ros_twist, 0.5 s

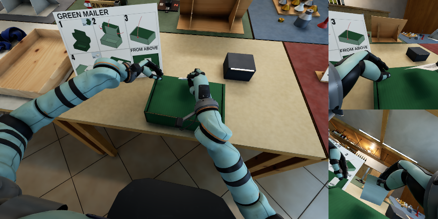R 498 6 189, 77 37 -52, 56 -2 83, 0, tips 13 34 103, 17 42 105, 4 43 105. L 536 119 143, 11 -76 -65, -99 -14 0, 6, tips 13 -30 104, 17 -49 106, 3 -49 106. Base. Head 11 50. Camera 140 16 557, 51 12 -85, 19 -98 -3

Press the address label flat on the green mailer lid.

right_twist: {linear: {x: -0.007, y: 0.000, z: -0.044}, angular: {x: 0.25, y: -0.02, z: -0.09}}
right_gripper: {position: 0.000}
right_thumb: {thumb_x: 0.000, thumb_y: 0.000, thumb_z: 0.000}
right_index: {index_x: 0.000, index_y: 0.000, index_z: 0.000}
right_middle: {middle_x: 0.000, middle_y: 0.000, middle_z: 0.000}
left_twist: {linear: {x: -0.001, y: -0.007, z: 0.000}, angular: {x: 0.00, y: 0.00, z: 0.00}}
left_gripper: {position: 0.007}
left_thumb: {thumb_x: 0.000, thumb_y: 0.000, thumb_z: 0.000}
left_index: {index_x: 0.000, index_y: 0.000, index_z: 0.000}
left_middle: {middle_x: 0.000, middle_y: 0.000, middle_z: 0.000}
cmd_vel: {linear: {x: 0.000, y: 0.000}, angular: {z: 0.000}}
head: {pan: 0.00, tilt: 0.00}
